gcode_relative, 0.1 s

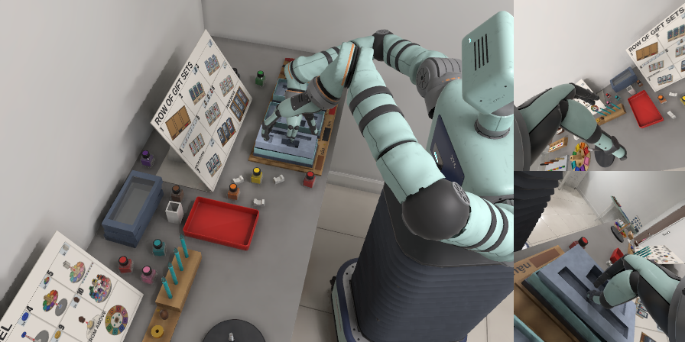R 420 -300 70, 7 9 -99, 24 97 11, 1, tips 13 29 104, 13 48 105, 6 38 53. L 471 6 434, 0 0 -100, -100 0 0, 81, tips 13 10 103, 18 -89 104, 3 -90 105. Base. Camera 566 646 1142, -2 -61 -79, -100 4 0

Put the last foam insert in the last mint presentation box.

T1 G91 G1 X0.2 Y-1.4 Z-0.7 A0.0 B0.2 C0.0 S0.0
